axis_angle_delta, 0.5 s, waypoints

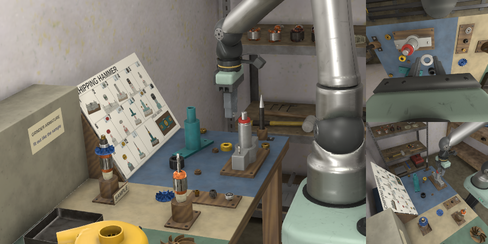R 355 -170 184, 1 0 -100, 0 100 0, 33. Camera -136 1357 757, 36 -86 -35, -93 -36 -7

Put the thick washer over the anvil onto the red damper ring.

position: -2.0 -5.8 0.4; rotation: -0.33 0.86 -0.40 0.3; gripper: 2.3
